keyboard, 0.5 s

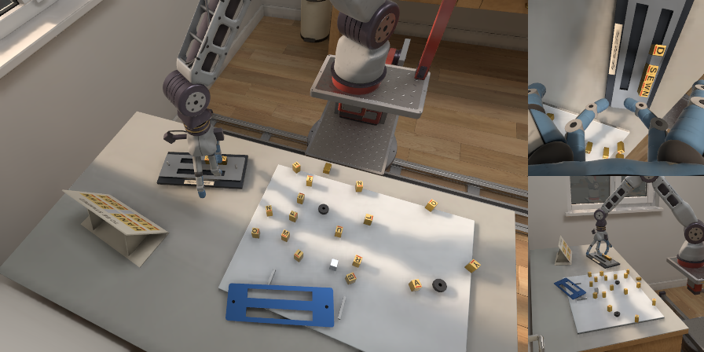R -201 673 518, -1 100 0, -6 0 100, 126, tips 18 -98 131, 18 104 128, -18 20 147, -18 -20 147. Camera 758, -7 82 57, 100 8 0

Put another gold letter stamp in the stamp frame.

> d79 s68 i1 q3
